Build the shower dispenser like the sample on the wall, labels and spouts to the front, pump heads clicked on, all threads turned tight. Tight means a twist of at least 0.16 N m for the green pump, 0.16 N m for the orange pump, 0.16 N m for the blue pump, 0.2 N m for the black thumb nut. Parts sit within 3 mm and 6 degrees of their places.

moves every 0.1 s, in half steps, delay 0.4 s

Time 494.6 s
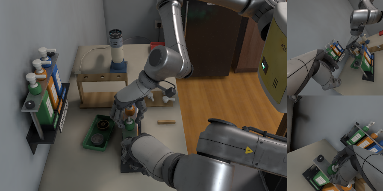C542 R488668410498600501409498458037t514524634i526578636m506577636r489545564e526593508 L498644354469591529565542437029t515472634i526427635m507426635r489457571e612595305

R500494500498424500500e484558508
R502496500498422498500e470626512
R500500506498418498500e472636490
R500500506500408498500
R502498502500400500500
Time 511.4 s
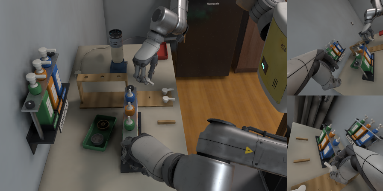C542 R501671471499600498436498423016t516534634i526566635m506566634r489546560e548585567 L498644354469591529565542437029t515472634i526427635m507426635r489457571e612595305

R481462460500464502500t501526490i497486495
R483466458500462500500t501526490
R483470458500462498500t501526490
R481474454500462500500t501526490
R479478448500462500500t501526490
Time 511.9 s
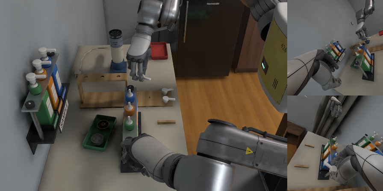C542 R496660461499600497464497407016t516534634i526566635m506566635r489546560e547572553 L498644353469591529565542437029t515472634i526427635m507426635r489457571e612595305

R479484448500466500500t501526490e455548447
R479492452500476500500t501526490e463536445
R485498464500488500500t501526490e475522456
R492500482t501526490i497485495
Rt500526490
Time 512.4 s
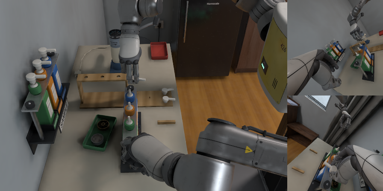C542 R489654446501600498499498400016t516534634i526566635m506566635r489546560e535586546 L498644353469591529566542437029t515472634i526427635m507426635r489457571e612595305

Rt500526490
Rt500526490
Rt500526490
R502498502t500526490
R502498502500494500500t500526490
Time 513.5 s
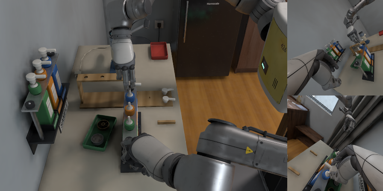C542 R487655443501600498507498400016t516534634i525566636m506566635r489546560e531591540 L498644354469591529565542437029t515472634i526427635m507426635r489457571e612595305

Rt499526490
Rt499526490
R502504502t499526490i498485494
R502510502t499526490
R504516502t499526490
R504522502t499528489i497485494
R502528504500498500500t500530488i496484494m500488495e494512494
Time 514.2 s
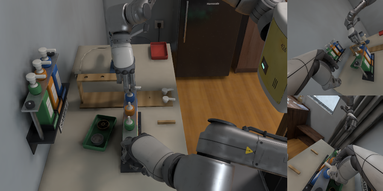C542 R487658443501600498507498400016t516534634i526566636m506566635r489546560e530593540 L498644354469591529565542437029t515472634i526427635m507426635r489457571e612595305

R502532504t504534486m500486494
R502532504t504537484i497483494m500485494
Rt505538483i497482493m499484493
R502522504t504537483
R502512504t504536484m500485494
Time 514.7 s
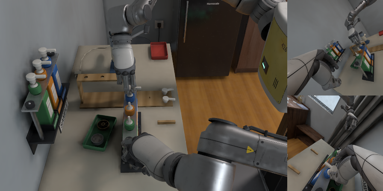C542 R487659442500600497508497400016t516534634i525565635m506566634r489546560e530593540 L498644354469591529565543437029t515472634i526427635m507426635r489457571e612595305

R502504502t504535484i497483493
R502496502t504535485i497483494
R502492504t504533486i497484494m499486494
R502492504t504531487i497484494m499486494
R504492502t503528489i498485495m499487494
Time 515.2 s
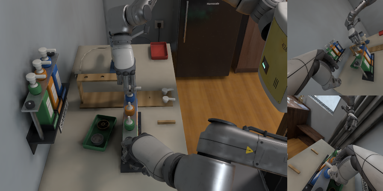C542 R487659443500600497508497400015t516534634i525565635m506566634r489546560e530593540 L498644354469591529565542437029t515472634i526427635m507426635r489457571e612595305

Rt503526490i498486495m500488495
Rt503525490i498487495m500489495
Rt503524491
Rt502520493i498490496m500491496
Rt501509498i499496499m500496499
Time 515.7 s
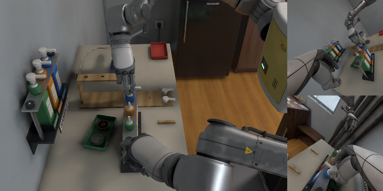C542 R487659443501600498508497400016t516534634i526566635m506566635r489546560e530593540 L497644354469591529566542437029t515472634i526427635m507426635r489457571e613595305

Rt500499500i500500501m499500500
Ri500501500m500501500
hold
Rt500500499i500501499m500501499
Rt500498500i500502500m500502500
Rt499494500i499507500m500506500r500499502
Rt499492500i499509500m501509500r500499506
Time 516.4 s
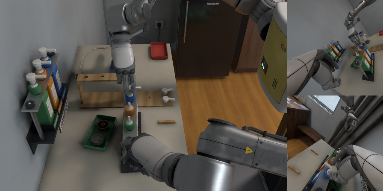C542 R487658443501600497508497400019t515532634i527567636m506568635r489546560e530593540 L498644354469591529565542437029t515472634i526427635m507426635r489457571e613595305

Rt499494500m501506500r500497507
Rr500498507
Rr500499505
R502496502
R502482502r500500502
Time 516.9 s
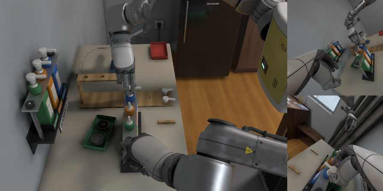C542 R487658443501600498508498400036t514524634i526577635m507577635r489544567e530593540 L498644354469591529565542437029t515472634i526427635m507426635r489457571e612595305

R504464504t500501500
R514460518500504500500
R527472538500508500500e524472536
R545498561500512500500e535470558
R557522575500518500500e545472575
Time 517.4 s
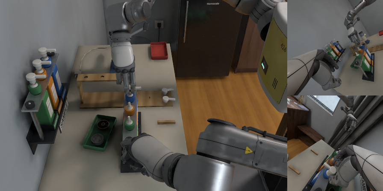C542 R488653443501600497508497400037t514524634i526577635m507577635r489543571e531591540 L497644354469591529565542437029t515472634i526427635m507426635r489457571e612595305

R561546575500522500500e547478573
R559560567500524500500e543480559
R557574557500522500500e535478538
R555578549500522500500e528474520
R551576543500520500500e518484512
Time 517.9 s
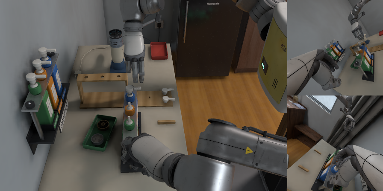C542 R498656457500600497495497400036t514524634i526577635m507577635r489543571e541583556 L498644354469591529565542437029t515472634i526427635m507426635r489457571e612595305

R548570535500518500500e506534534
R548570533500516500500e499588562
R548576535500518500500e501618572
R546576535498516502500e507614562
R538562529498512502500
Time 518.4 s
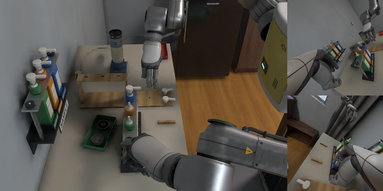C542 R511675469500600498476498403036t514524634i526577635m507577635r489543571e548581564 L498644353469591529565542437029t515472634i526427635m507426635r489457571e612595305

R526540518
R514518508
hold
hold
hold
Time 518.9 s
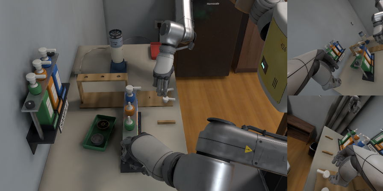C542 R521692476499600498465497406036t514524634i526577635m507577635r489543571e550605579 L498644354469591529565542437029t515472634i526427635m507426635r489457571e612595305

R500516502
R500534502
R500540502
R500534502
R502520502
hold
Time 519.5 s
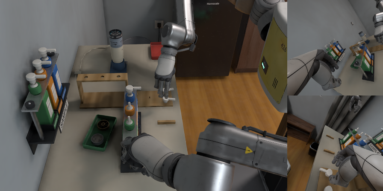C542 R522695476499600498465497406036t514524634i526577635m507577635r489543571e549609579 L498644354469591529565542437029t515472634i526427635m507426635r489457571e612595305

hold
hold
Rt500501500i500499500m500499500
Rt501504500i500496500m500496500
Rt501507500i500492500m500492500
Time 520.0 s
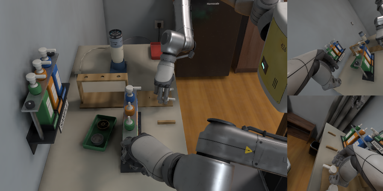C542 R521701476499600498465497406036t514524634i526577635m507577635r489543571e549614579 L498644354469591529565542437029t515472634i526427635m507426635r489457571e612595305

Rt502510500i500490500m500490500
Rt500502500i499499500m500499500
Rt501511497i499495498m500496498r500500498
Rt502520493i498491497m499492496r500500497
Rt502525491i498487496m499488495r500500497
R502496500t502523492r500500497
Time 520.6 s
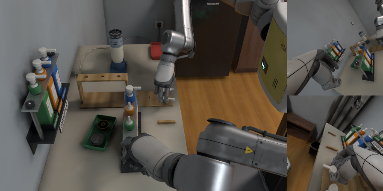C542 R521701476499600498465497406020t516532634i526569635m507568635r489543571e549614579 L498644354469591529565542437029t515472634i526427635m507426635r489457571e612595305

R502476500t502523492i498487496m500489496r500500497
R500452496t502523492r500500497
R492432478500498500500t501523491r500500497
R485422456500496500500t501523491r500501497
R479414436500494500500t501523491r500501497e471408432
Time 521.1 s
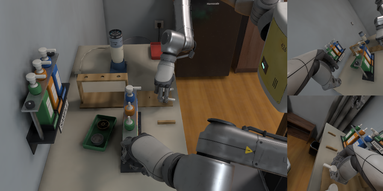C542 R521700476499600498465497406016t516536633i525569635m506567634r489543567e549613579 L497644354469591529566542437029t515472634i526427635m507426635r489457571e612595305

R475410428500492500500t501523491e473398418
R471410426500492500500t501522491i499486495r500501498
R469412424500492500500t501522491
R465416424500492500500t501522491r500501499
R459420423500492502500t501522492i497487496r499502499
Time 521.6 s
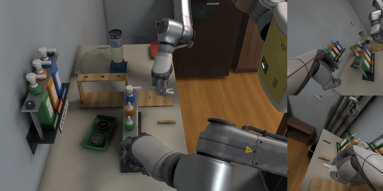C542 R517680464499600497469497405016t516536633i525569635m506567634r489544562e544592567 L497644354469591529566542437029t515472634i526427635m507426635r489457571e612595305

R451428421500492502500t501522492
R443438421500492500500t501522492m500489495
R433456423500492500500t501523491
R425476429500492500500t501523491
R433494445t500523491
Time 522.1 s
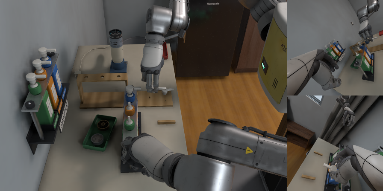C542 R506659444499600498476498403016t516536633i525568635m506567634r489547560e542571543 L498644353469591529565542437029t515472634i526427635m507426635r489457571e612595305

R449504463t500523491
R474504484498500502500t500523491
Rt500523491
Rt500522491
R502498504t500522491
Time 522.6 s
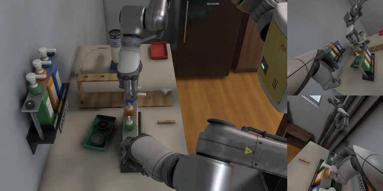C542 R489654427500600498482498402016t516536633i525568635m507567634r488547560e532583529 L497644353469591529566542437029t515472634i526427635m507426635r489457571e612595305

Rt500522492
R500500502500498500500t500522492
R500504504t500522492
R500514504500498500500t500523492e494510494
R502522504t500523492e494510492
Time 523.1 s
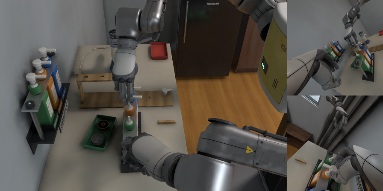C542 R488654426499600498482497402016t516536633i525568635m507567634r488547560e531584528 L498644354469591529565542437029t515472634i526427635m507426635r489457571e612595305

R502516502t500523492
Rt500523491
R502500502t500523491
Rt500523491
Rt500523491
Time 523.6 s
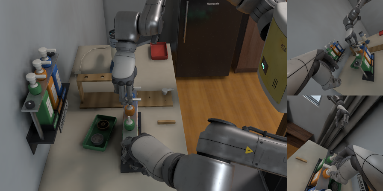C542 R487658426500600498483498401016t516535633i525568635m507567634r488547560e530585528 L498644354469591529565542437029t515472634i526427635m507426635r489457571e612595305

Rt500523491
R502500502t502534485i497481493m499484493
R502506502t502536482i497479492m499482491
R502514502t503538481i497478491m499480490
R504520502t503538481i497478491m499480491
R502526502t502538481
